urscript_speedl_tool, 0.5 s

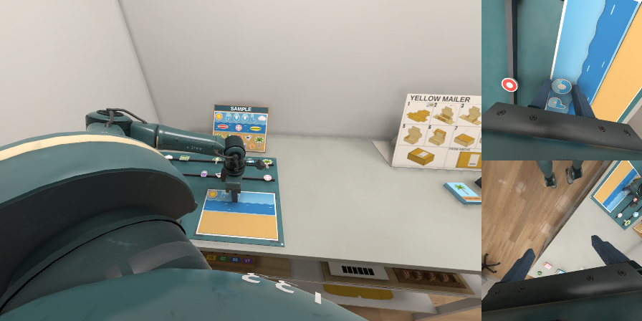R 328 43 124, 0 100 0, -71 0 71, 110. L -19 533 409, 0 100 0, -8 0 -100, 41. Base. Head 45 42. Camera 548, 0 67 74, 100 0 0

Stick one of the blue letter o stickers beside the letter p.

speedl(in_tool([0.000, 0.000, 0.000, 0.00, 0.00, 0.00]), a=5) # right
rq_move(0) # right
speedl(in_tool([0.000, 0.000, -0.021, 0.00, 0.00, 0.00]), a=5) # left
rq_move(202) # left
set_base([0.000, 0.000, 0.000])
set_head([0.00, 0.00])
